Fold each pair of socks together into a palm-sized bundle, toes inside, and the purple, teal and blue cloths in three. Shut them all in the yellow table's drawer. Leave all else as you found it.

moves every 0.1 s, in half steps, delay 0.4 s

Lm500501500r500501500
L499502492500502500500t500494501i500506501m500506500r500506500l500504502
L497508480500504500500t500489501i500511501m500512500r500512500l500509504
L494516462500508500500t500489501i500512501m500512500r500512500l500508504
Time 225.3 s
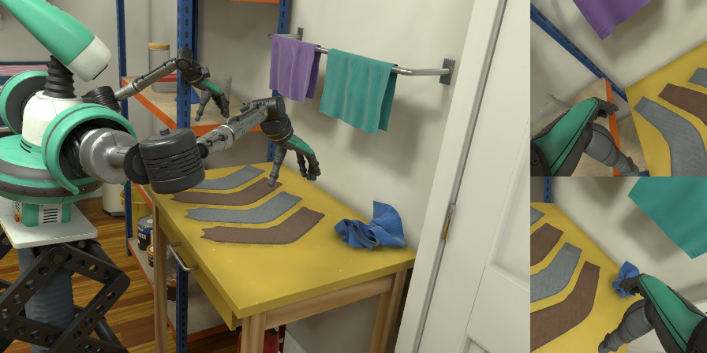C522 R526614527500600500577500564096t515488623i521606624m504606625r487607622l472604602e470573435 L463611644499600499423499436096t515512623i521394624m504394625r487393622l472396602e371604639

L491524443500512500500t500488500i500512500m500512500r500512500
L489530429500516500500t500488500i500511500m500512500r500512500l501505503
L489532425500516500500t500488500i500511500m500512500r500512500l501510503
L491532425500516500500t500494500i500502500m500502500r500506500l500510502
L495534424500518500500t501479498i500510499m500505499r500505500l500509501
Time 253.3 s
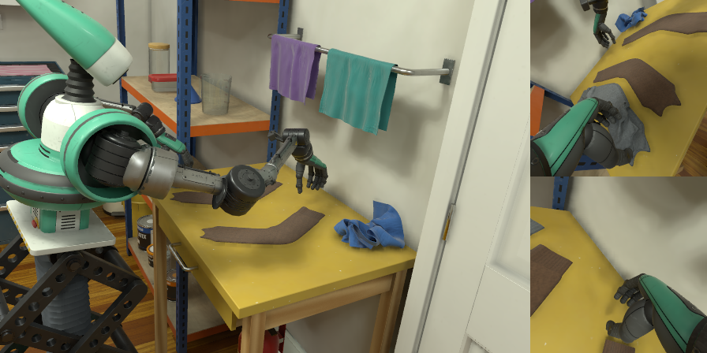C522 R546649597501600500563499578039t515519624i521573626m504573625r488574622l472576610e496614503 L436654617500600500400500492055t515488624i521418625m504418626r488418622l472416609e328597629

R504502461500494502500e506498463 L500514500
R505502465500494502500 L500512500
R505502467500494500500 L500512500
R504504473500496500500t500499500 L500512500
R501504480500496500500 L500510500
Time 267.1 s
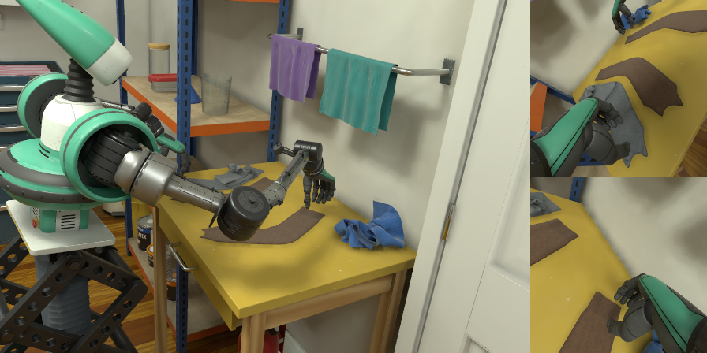C522 R549650575500600500552500585036t515521624i521572625m504572625r488573622l472575610e499618479 L435654617501600500401501489035t515478624i521428625m504428625r488427622l472425609e327595629

hold
L498502500
L496508501
L496514501
L494520501
L494522501
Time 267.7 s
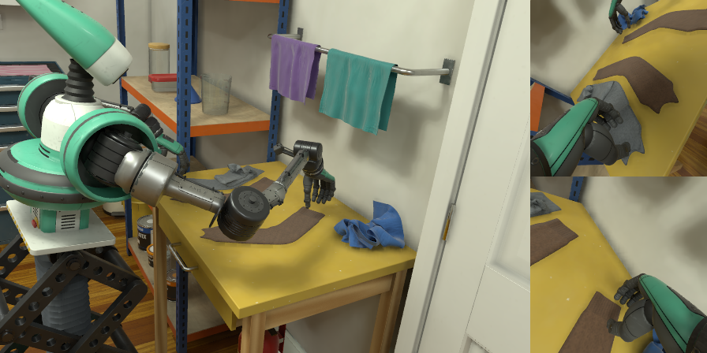C522 R549650575500600500552500585036t515521624i521572625m504572625r488573622l472575610e499618479 L434655617500600500400500490035t515478624i521428625m504428625r488427622l472425609e327595629

L494522501
L494516501
L496510501
hold
hold
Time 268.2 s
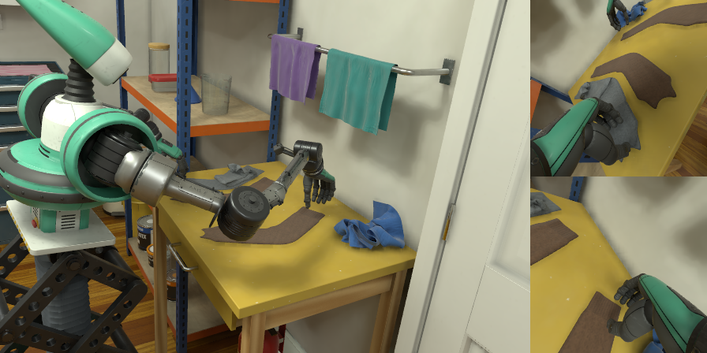C522 R549650575500600500552500585036t515521624i521572625m504572625r488573622l472575610e499618479 L433660617500600500400500490035t515478624i521428625m504428625r488427622l472425609e326595628

L500504500t500498500i500502500m500502500r500502500l500502500
L502504500t500494499r500505500l500505500
Lt501487497i500505499m500503499r500505500l500505500
L502504500t501482496i500508499m500504499r500504500l500504500
L502502500m500504499r500503500l500503500
L502502500i500506499m500504500r500503500l500503500
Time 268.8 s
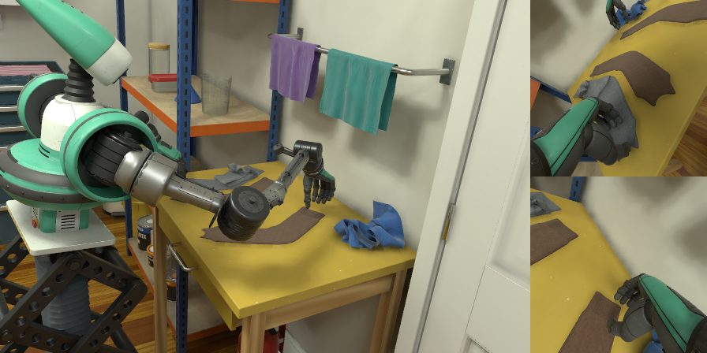C522 R549650575500600500552500585036t515521624i521572625m504572625r488573622l472575610e499618479 L432661617500600500400500490035t515478624i521428625m504428625r488428622l472426609e326595628

L502502500t500495499i500505499m500504500r500504500l500504500
L502502500i500505499m500504500l500504500
L502502502t500497500r500503500
L502500502t500497500i500504500m500503500r500503500l500503500
L502500500t500497499r500503500l500503500
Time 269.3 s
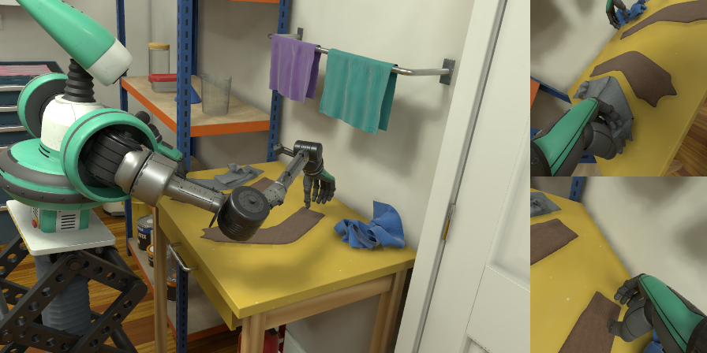C522 R549650575500600500552500585036t515521624i521572625m504572625r488573622l472575610e499618479 L433661617500600500400500490010t516460621i521436624m504434624r488434622l472432609e327596629

L504500499t500496499i500504500m500503500r500503500l500503500
Li500504499m500503500r500503500l500503500
L504502501t501495499
Lt501494498i500504499m500502500r500503500l500502500
L504500501i500505499m500502500l500502500
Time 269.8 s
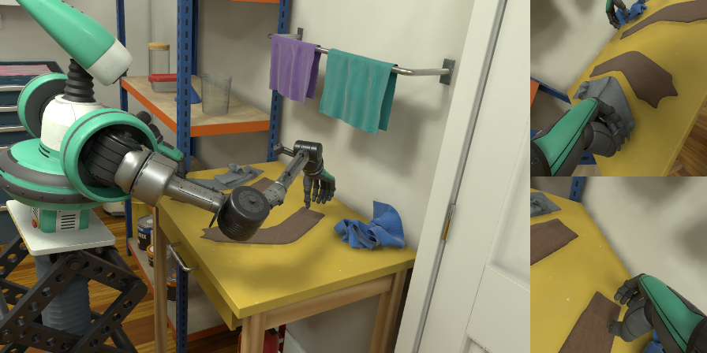C522 R549650575500600500552500585036t515521624i521572625m504572625r488573622l472575610e499618479 L434661617500600500400500490001t516456621i521441624m504439624r488439622l472437609e327597629

hold
L502502500t501493498m500502500r500501500
Li499506498r500501500l500501500
Lm500502499
Lt501492497m500503499r500502500l500502500
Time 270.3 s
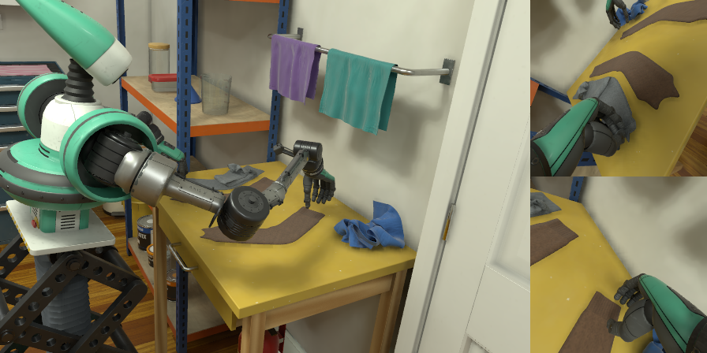C522 R549650575500600500552500585036t515521624i521572625m504572625r488573622l472575610e499618479 L435661618500600500400500490000t516456621i521442624m504442624r488443622l472441609e328599629

hold
Li500507498
hold
L500500500
L502492500500498500500t501491497
L504482501500496500500
L510466502500494500500
L517454504500492500500i499508497m500503499r500501500l501501500
L523448505500490500500
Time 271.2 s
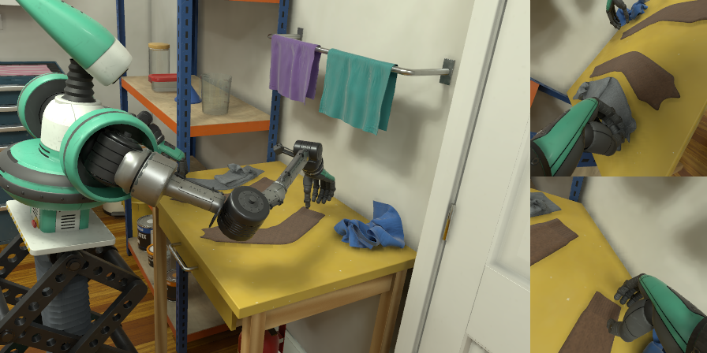C522 R549650575500600500552500585036t515521624i521572625m504572625r488573622l472575610e499618479 L435661618500600500401500490000t516457622i521442625m504443624r488446622l472444609e328599629

L529450504500488500500t501491496
L535454507500486500500
L542456508500486500500
L546460507500486500500
L548464509500486500500
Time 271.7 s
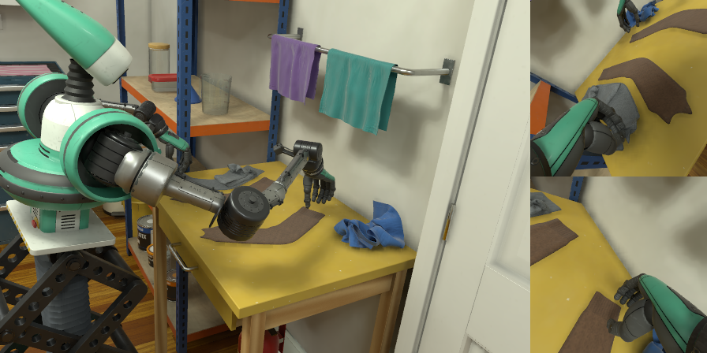C522 R549650575500600500552500585036t515521624i521572625m504572625r488573622l472575610e499618479 L439651618500600500401500483000t516456622i521442625m504444624r488447622l473445609e331601630

L548468513500486500500
L549472515500486500500
L551476517502484498500
L551478519502482498500e565510504
L554480520500482500500e565504502
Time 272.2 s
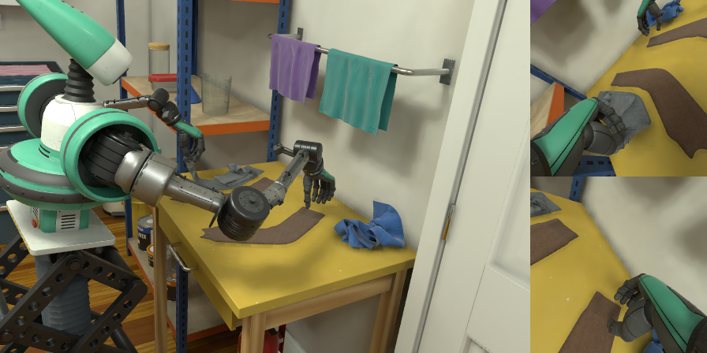C522 R549650575500600500552500585036t515521624i521572625m504572625r488573622l472575610e499618479 L451641621500600500404499471000t516456622i521442625m504444624r488447622l473445609e345612633

L554484524500480500500
L552492524502480500500
L549502527502480500500
L547508529500478498500
L547514531500478498500
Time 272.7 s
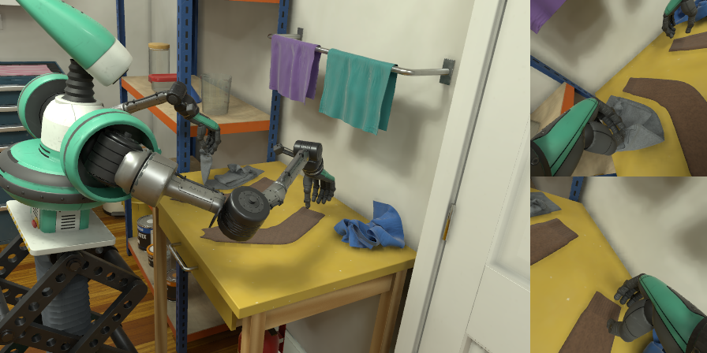C522 R549650575500600500552500585036t515521624i521572625m504572625r488573622l472575610e499618479 L463636625500600500409500458000t516456622i521442625m504444624r488447622l473445609e363616634

L545522530500478500500
L545526530502478500500
L543528530502478500500
L539530529502480498500
L535532529500482498500
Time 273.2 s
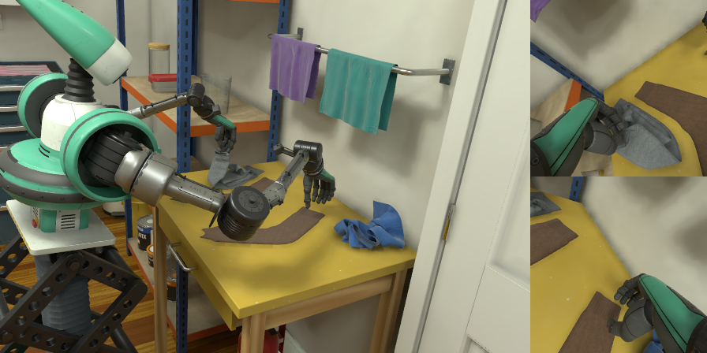C522 R549650575500600500552500585036t515521624i521572625m504572625r488573622l472575610e499618479 L477637633500600499420499440000t516456622i521442625m504445624r488447622l473445609e377618632

L533536529500482500500
L531538530502482500500
L528538526502484498500
L519532519502490498500
L512522512500494500500
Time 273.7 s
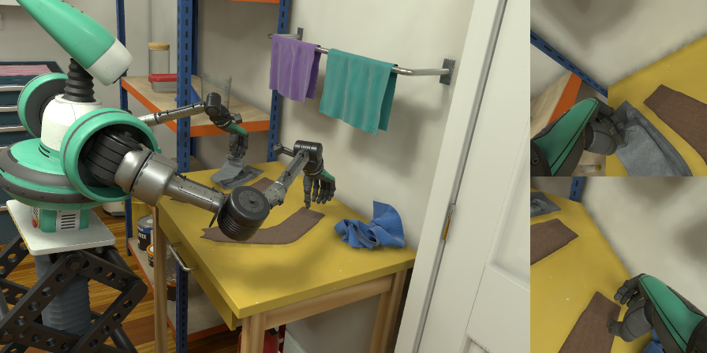C522 R549650575500600500552500585036t515521624i521572625m504572625r488573622l472575610e499618479 L487645641500600499432499426000t516456622i521442625m504445624r488447622l473445609e388619629

L505510507500496500500
hold
hold
hold
hold
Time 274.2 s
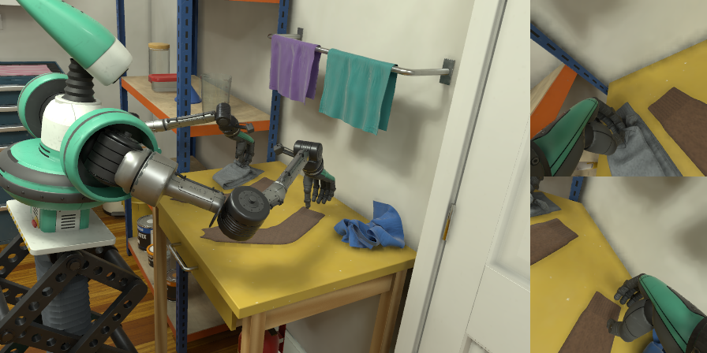C522 R549650575500600500552500585036t515521624i521572625m504572625r488573622l472575610e499618479 L493653646500600500440499420000t516456622i521442625m504445624r488447622l473445609e394621625

hold
Lt501492497i500507498
Lt500501500i500501499m500495501r500494500l499494501
Lt500515502i500491500m500487501r500485500l499489501
Lt499522503i500486501m500484502r500481500l500484500
Lt500521502i500486501m500487501r500487500l500487499
Lt500512501r500493500l501492499
Ll500495500
Lt500501500
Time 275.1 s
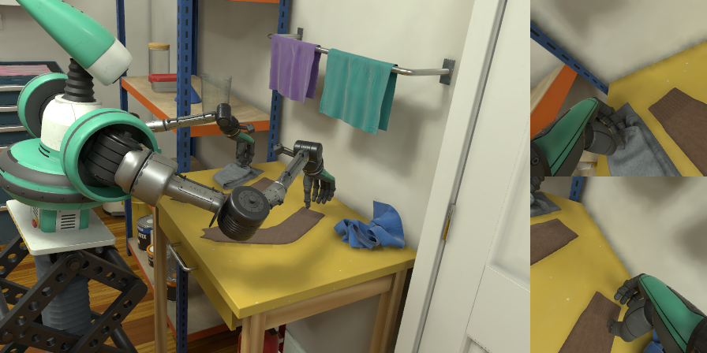C522 R549650575500600500552500585036t515521624i521572625m504572625r488573622l472575610e499618479 L493653647500600500441500419002t515458622i521441624m504440624r488441622l472440610e394621625

hold
hold
hold
hold
hold
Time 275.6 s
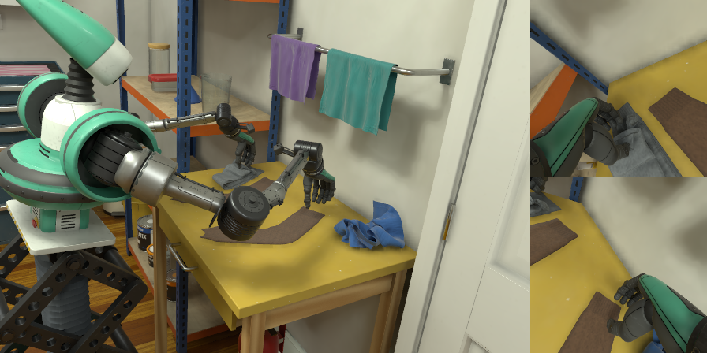C522 R549650575500600500552500585036t515521624i521572625m504572625r488573622l472575610e499618479 L493653647500600500441500419036t515479624i521427625m504427625r488427622l472425610e394621625

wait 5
L500498500
L500490502
L503480506
L508472511
L511468517500498500500e515476504
L516470524500494500500
L518478526500490500500
L512488514
hold
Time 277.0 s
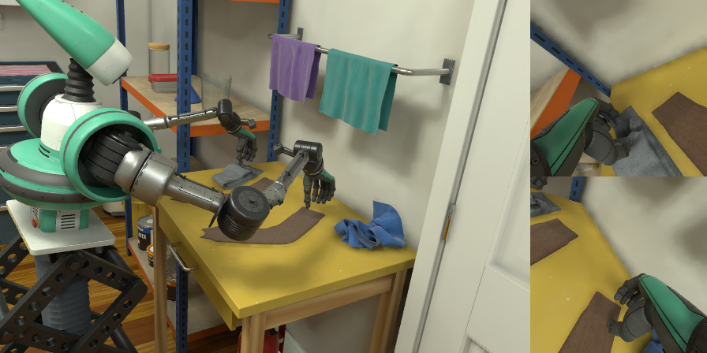C522 R549650575500600500552500585036t515521624i521572625m504572625r488573622l472575610e499618479 L494649648500600500441500419036t515479624i521427625m504427625r488427622l472425610e395619625

hold
hold
hold
hold
hold
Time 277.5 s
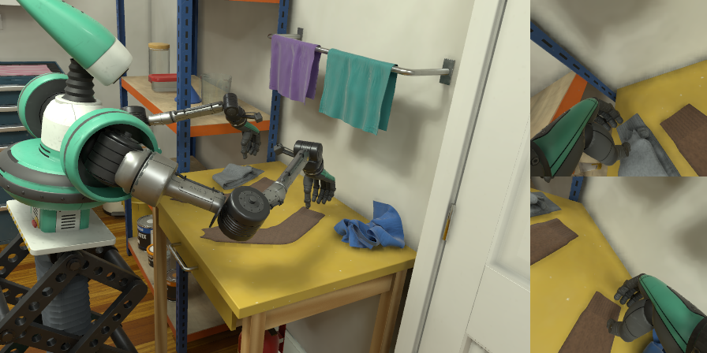C522 R549650575500600500552500585036t515521624i521572625m504572625r488573622l472575610e499618479 L497645652500600500445500417036t515479624i521427625m504427625r488427622l472425610e400615625

L493498491502502500500t500505500i500495500m500495500r500495500l500495500
L485498482504508497500t500506500i500494500m500494500r500494500l500494500
L475498467504514497500
L467498454505518495500
L462500447505522495500
L459500445505522495500
L457502446505524495500
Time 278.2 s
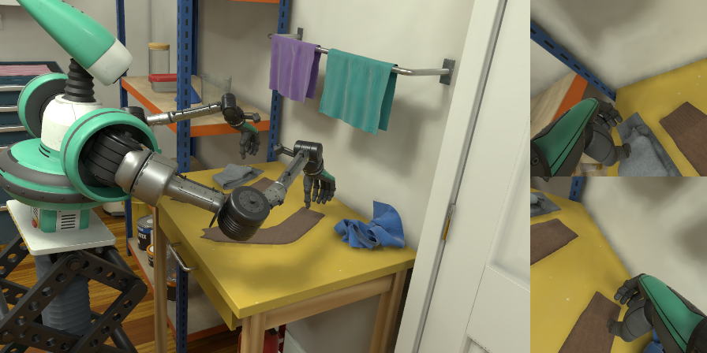C522 R549650575500600500552500585036t515521624i521572625m504572625r488573622l472575610e499618479 L496645650501600501443501418043t515482624i521424625m504424626r488424622l472421610e397616626

L455506444507524493500e438510516
L453512440507524493500
L452520438505524493500
L460524449503522493500
L470526462503516495500
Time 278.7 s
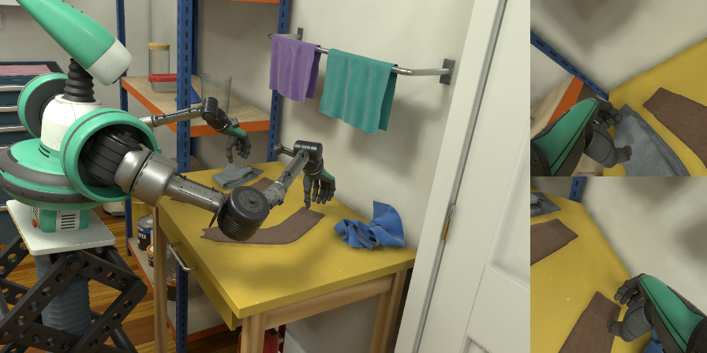C522 R549650575500600500552500585036t515521624i521572625m504572625r488573622l472575610e499618479 L486645638506600506429509430048t515484624i521422625m504421626r488421622l472419610e384621629

L483526478502508498500
L492526489
L497526496
L497526496
L498526498
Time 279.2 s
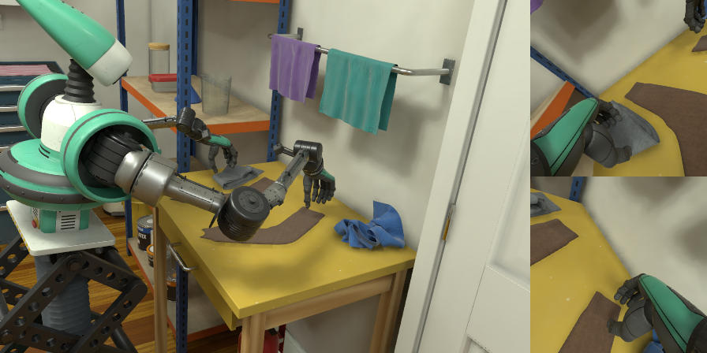C522 R549650575500600500552500585036t515521624i521572625m504572625r488573622l472575610e500618479 L476650624514599510418517446048t515484624i521422625m504421626r488421622l472419610e368624631

L498524498
L498518498
L500512500
L500506500
hold
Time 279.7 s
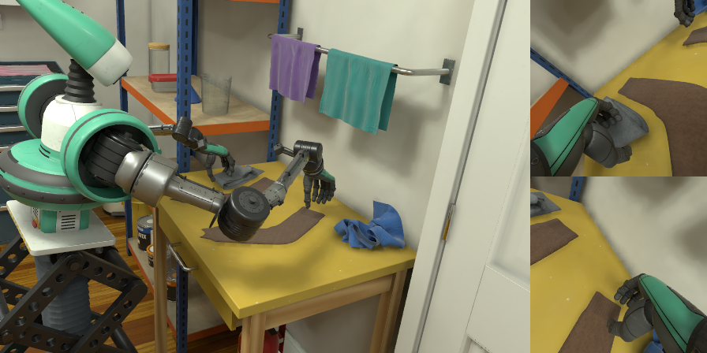C522 R549650575500600500552500585036t515521624i521572625m504572625r488573622l472575610e500618479 L475657623514599509417517447048t515484624i521422625m504421626r488421622l472419610e366626630

hold
hold
L502500502t500498500i500501500m500501500r500504500l500504500
L502502502t500493500i500503500m500502500r500506500l500506500
L502504502t500496500i500505500m500505500r500504500l500503500
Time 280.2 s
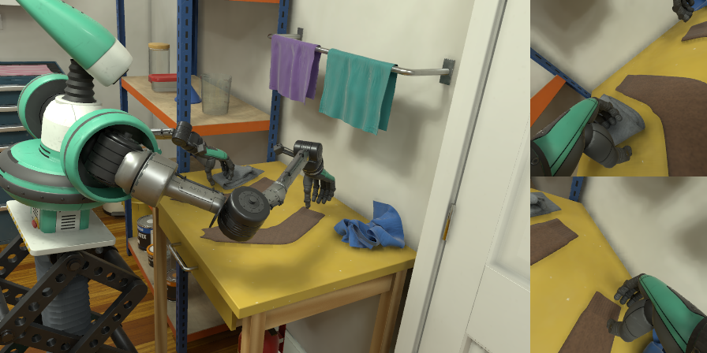C522 R549650575500600500552500585036t515521624i521572625m504572625r488573622l472575610e500618479 L474660622514599509417517447048t515484624i521422625m504421625r488421622l472419610e365627629

L502504502t500496500i500502500m500502500r500504500l500504500
L502502502t500491498i500505499m500503499r500504500l500504500
L502502502t501489498i500505499m500503499
L504502501t501486497i500508499m500505499l500503500
Lt501488497i500508499m500505499r500502500l500502500
L502500502t500491498i500507499m500505499r500503500l500503500
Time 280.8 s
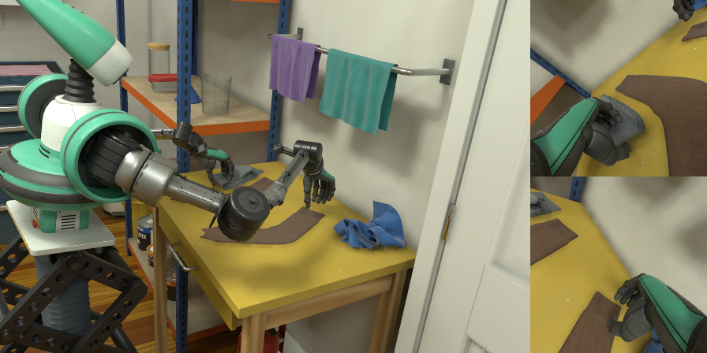C522 R549650575500600500552500585036t515521624i521572625m504572625r488573622l472575610e499618479 L475660623514599509417517447040t515480624i521425625m504425625r488426622l472424610e366627629

L502500502t500493499i500506499m500505500r500504500l500504500
L502500502m500504500r500504500l500504500
L502500502t500496500i500504500m500504500r500504500l500504500
L502500502t500496499i500504499m500504499r500504500l500504500
L502500502t500496499i500505499m500504499
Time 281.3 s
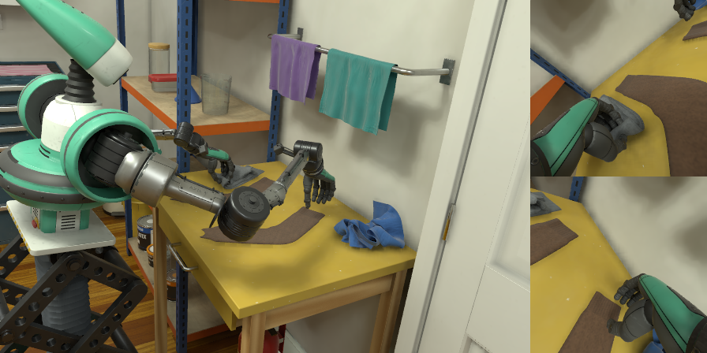C522 R549650575500600500552500585036t515521624i521572625m504572625r488573622l472575610e500618479 L476661623514599509417517447016t516463621i521434624m504430624r488431622l472429610e366628629

L502500502t500496499i500505499m500504500r500503500l500503500
L502500502
L502500502t500496499m500503500r500502500l500502500
L502502502t500495498i499505499m500503499r500502499l500502500
L502502502t500494498m500503499r500502499
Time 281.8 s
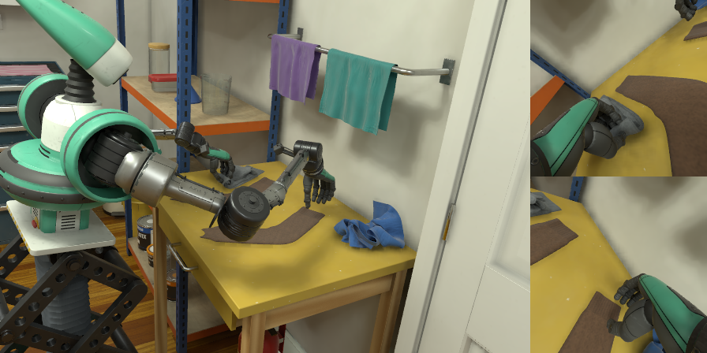C522 R549650575500600500552500585036t515521624i521572625m504572625r488573622l472575610e500618479 L477661624514599509417517447007t516459621i521438624m504435624r488437622l472435610e367628629

L502500502m500503499r500502500l500502500
L502500502i500505499
Lm500503500r500502500
Lt501493498
Li500506498
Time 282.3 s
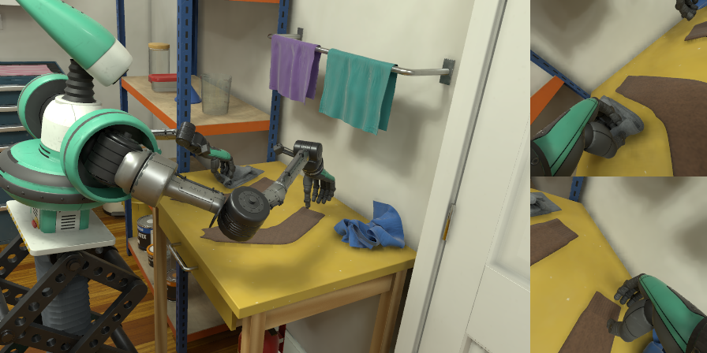C522 R549650575500600500552500585036t515521624i521572625m504572625r488573622l472575610e499618479 L477661624514599509417517447005t516459621i521440624m504438624r488440621l472438610e367628629

Lt501492498m501503499l501501500
Lm501504499r500502500
Ll500502500
Lt500492497i500507498
hold
Lt500491497
L500498500r500501500
L502492502498498500500m500504499
L505482503498496502500r500502500
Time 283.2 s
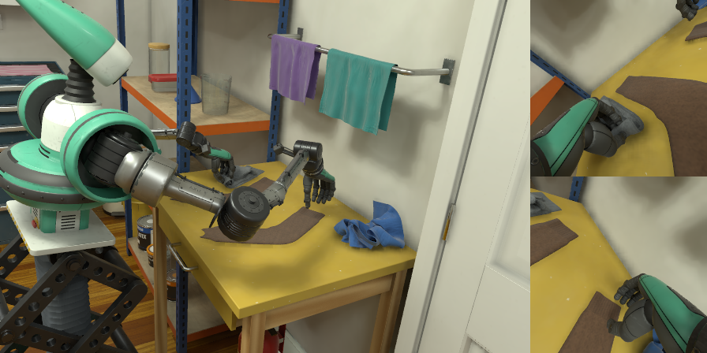C522 R549650575500600500552500585036t515521624i521572625m504572625r488573622l472575610e499618479 L477661624514599509417517447004t516459622i521440625m504439625r487443622l472442610e368628629

L507472505497494505500i499508498l500501500e521486505
L509464507497492507500m500505498
L512462510495490507500t500490496
L512462512495488507500i500508497r500501499
L515462516495486507500l500501500
L515462520495484507500
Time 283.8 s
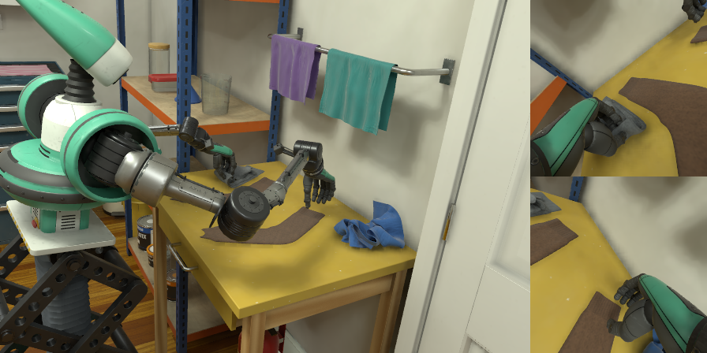C522 R549650575500600500552500585036t515521624i521572625m504572625r488573622l472575610e500618479 L478656625512599508419514444003t516459622i521440625m504440625r487444622l472442610e370627629

L518464524495482507500r500501500
L518468526495482507500
L520474527495482505500
L521480529495482505500
L521488531493480505500
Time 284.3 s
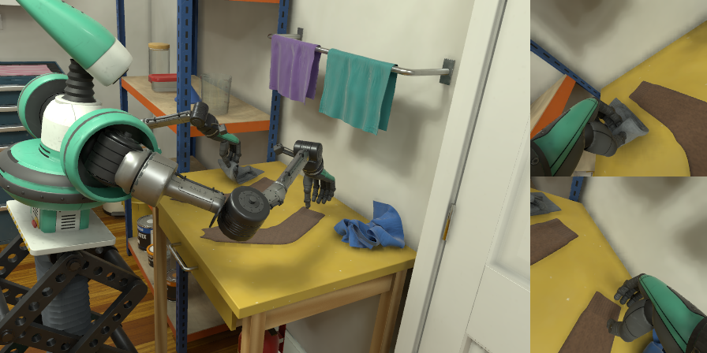C522 R549650575500600500552500585036t515521624i521572625m504572625r488573622l472575610e499618479 L482647629505600504425506434003t516459622i521441625m504441625r487445621l472444610e379623630

L521492533493480505500
L523496535495480505500
L524496537495482505500
L524498537494482503500
L522498537494482503500
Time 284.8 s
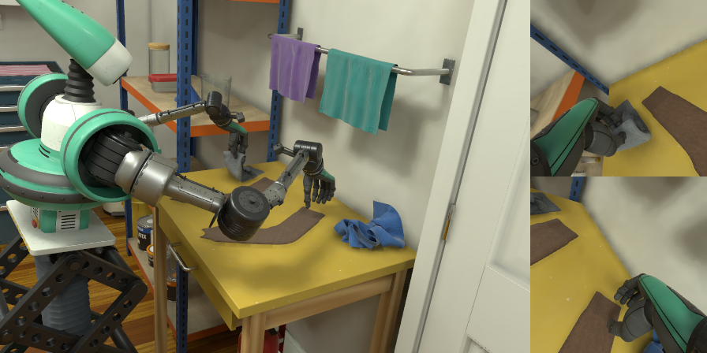C522 R549650575500600500552500585036t515521624i521572625m504572625r488573622l472575610e499618479 L487642637499600498438498422003t516459622i521441625m504441625r487445622l472444610e390619628

L521502533496482503500
L519508532496484503500
L519516530496486501500
L516522528496488501500
L516528526496488501500
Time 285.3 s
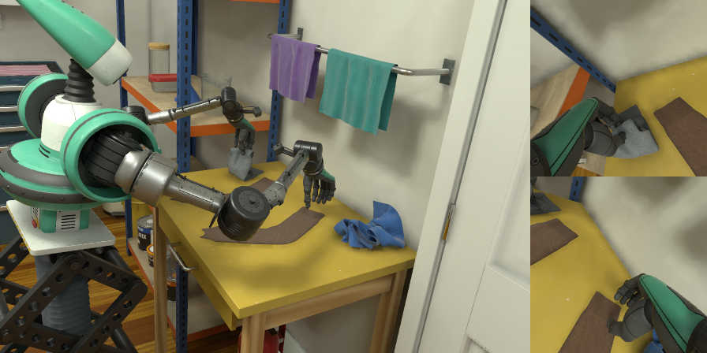C522 R549650575500600500552500585036t515521624i521572625m504572625r488573622l472575610e499618479 L493641646496600492452491413003t516459622i521441625m504441625r487445622l472444610e400615625

L513528522498490502500
L508522515500492500500
L505512509500496500500
L501506504
hold
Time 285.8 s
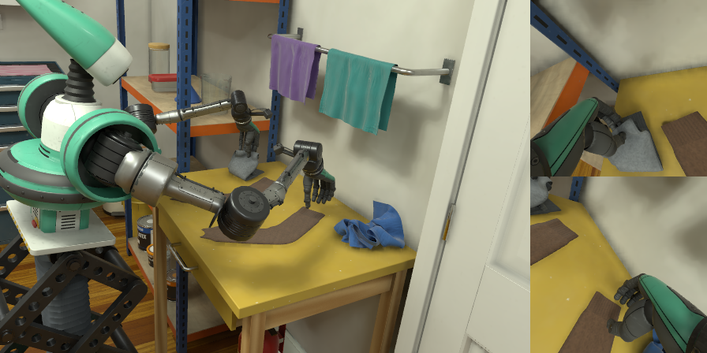C522 R549650575500600500552500585036t515521624i521572625m504572625r488573622l472575610e499618479 L497647653495599487463486408003t515459622i521441625m504441625r487445622l472444610e407612621

hold
hold
hold
hold
hold
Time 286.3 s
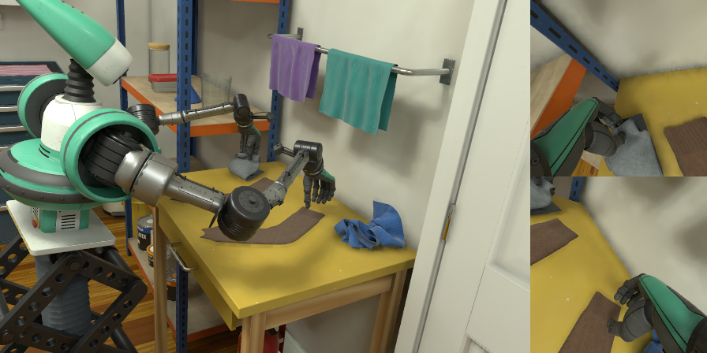C522 R549650575500600500552500585036t515521624i521572625m504572625r488573622l472575610e499618479 L498650655495599487465486407003t515459622i521441625m504441625r487445622l472444610e410612619

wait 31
L500500500
L503508504
L505518509
L508522511
L508520511
L505512507
hold
hold
hold
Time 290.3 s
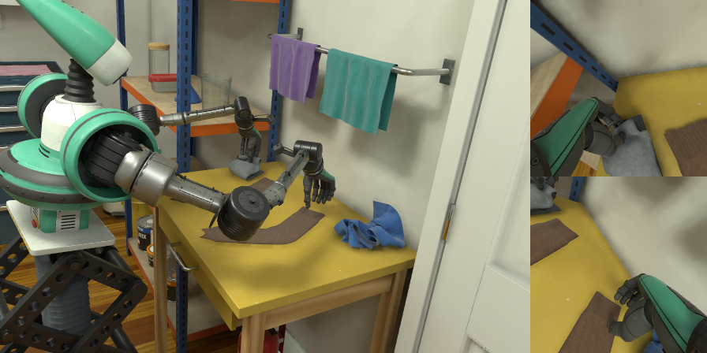C522 R549650575500600500552500585036t515521624i521572625m504572625r488573622l472575610e499618479 L499653656495599487465486407003t515459622i521441625m504441625r487445622l472444610e411612618

L498500502
L501500504
L503500506t501494498i499506499m500503499r500499500l500498500
Lt500503501i499500500m500499500r500495500l500494500
L503500504t500509502i500497500m500497500r500492500l500494500
L501500506t500509502i500497500r500494500l500494500
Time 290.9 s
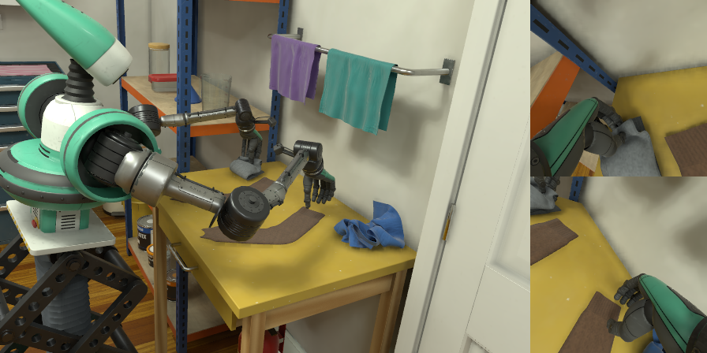C522 R549650575500600500552500585036t515521624i521572625m504572625r488573622l472575610e499618479 L500654657495599487465486407003t515459622i521441625m504441625r487445622l472444610e412612618

L501498506t500512501i500493500m500494500r500493500l500493500
L503498506t500506500i500497500m500498500r500497500l501496500
Lt500507500i500494500m500494500r500494500l501493500
L503498504t500502500i500498500m500498500r500497500l500497500
L501500506t500506500i500494500m500494500r500493500l500493500
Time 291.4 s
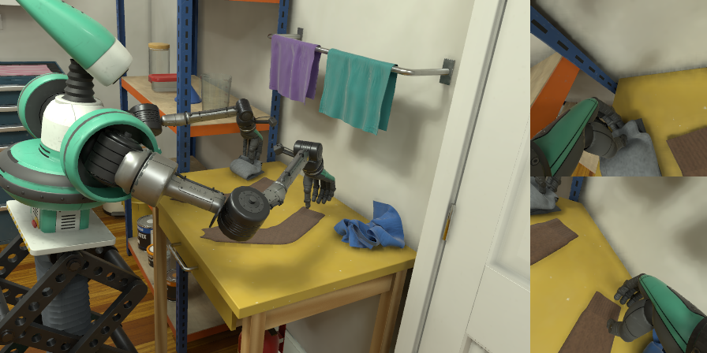C522 R549650575500600500552500585036t515521624i521572625m504572625r488573622l472575610e499618479 L501654659495599487465486407012t515466624i521439625m504438625r487438622l472438610e413611617

L503500506t500502500i500498500m500498500r500497500l500498500
L503500504t500507500i500494500m500493500r500494500l500494500
L503496504r500496500
L501492504i500496500
L501482504
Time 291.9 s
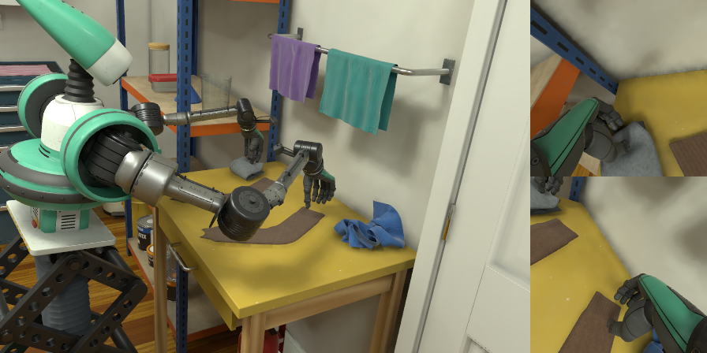C522 R549650575500600500552500585036t515521624i521572625m504572625r488573622l472575610e499618479 L501654660495599487465486407027t515474624i521432625m504432625r487432622l472430610e414609616

L500470502
L500458500
L497452492
L493454483500502500500e486490516
L486458464506510497500
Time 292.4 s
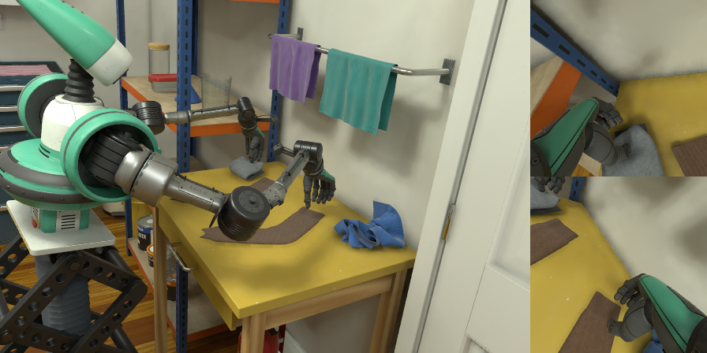C522 R549650575500600500552500585036t515521624i521572625m504572625r488573622l472575610e499618479 L502653661495599487465486407039t515480624i521426625m504426625r487426622l472424610e415608616

L480466446513522494500
L478480433517528491500
L481490430515528492500
L489498453509518495500
L497500482
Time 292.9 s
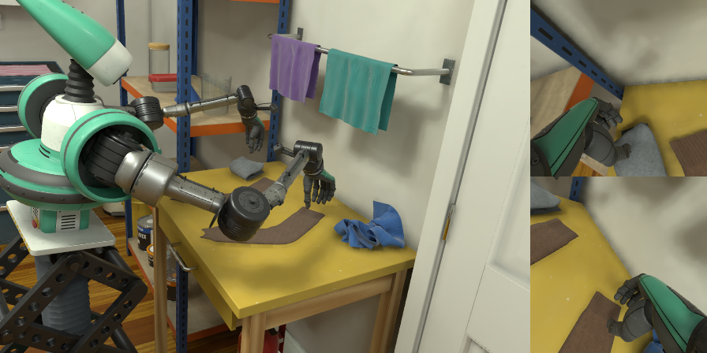C522 R549650575500600500552500585036t515521624i521572625m504572625r488573622l472575610e499618479 L501642658496599489463488408040t515481624i521426625m504425625r487425622l472424610e412606619

hold
hold
hold
hold
hold
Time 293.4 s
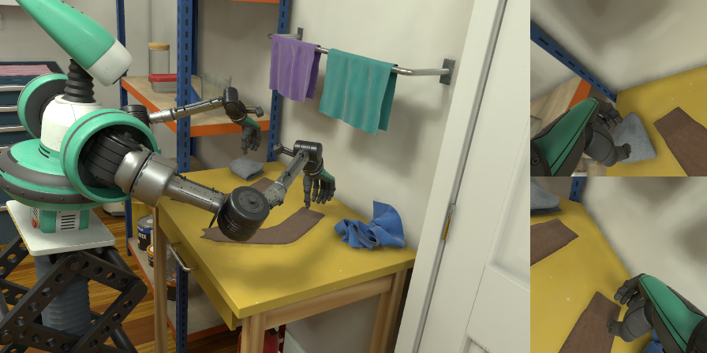C522 R549650575500600500552500585036t515521624i521572625m504572625r488573622l472575610e499618479 L497639646501600501447501416040t515481624i521426625m504425625r487425622l472424610e401614625

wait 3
L494500487500504500500t500498500r500502500l500501500
L487500470500508500500t500492499i500503500m500502500
L480500448500514500500t500498500i500501500m500501500
L473498431500518500500t500493499i500504500m500502500
L472500419500522502500t500503500i500500501
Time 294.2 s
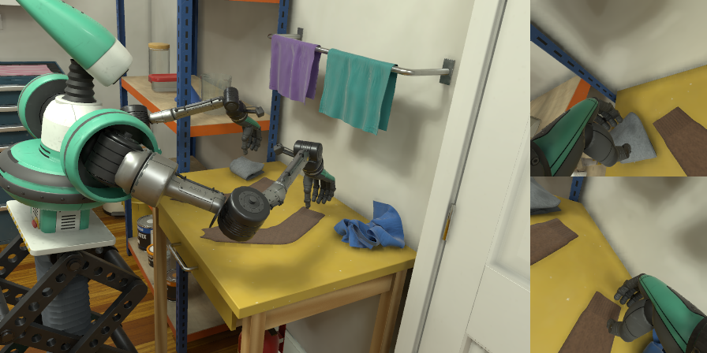C522 R549650575500600500552500585036t515521624i521572625m504572625r488573622l472575610e500618479 L498639646500600500446500416040t515481624i521426625m504425625r487425622l472424610e402614624

L473502417500522502500i500500501e479512505
L473502415498522502500t500504501i500499500e483510505
L475500415498522500500e486512502
L477504414498522500500
L479502416500522500500
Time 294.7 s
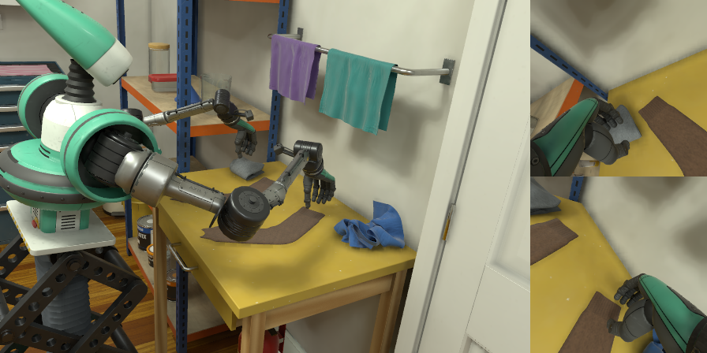C522 R549650575500600500552500585036t515521624i521572625m504572625r488573622l472575610e499618479 L493639632501600500436501423032t515475624i521429625m504427625r487427622l472425610e396618626

L479502416500522500500
L481502414500522502500
L483504416498522502500
L485504415498522500500
L487506411500522500500
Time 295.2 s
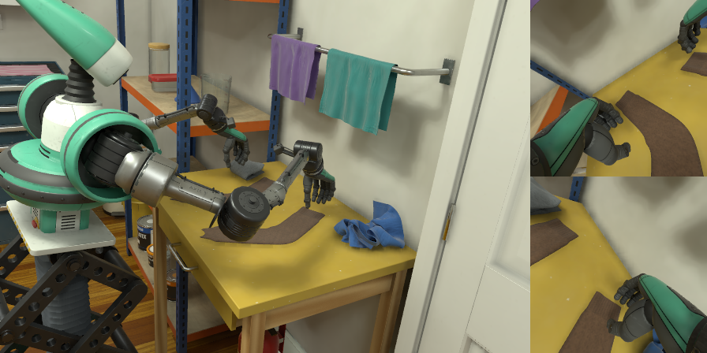C522 R549650575500600500552500585036t515521624i521572625m504572625r488573622l472575610e500618479 L486639610501600500422501437036t515479624i521428625m504428625r487427622l472425610e393621626

L488510405500524500500
R500500500 L489514399500524502500e527508478
R500502502 L490516394500524502500
R498502502 L494518392500526500500
R498504502 L494524394498526500500
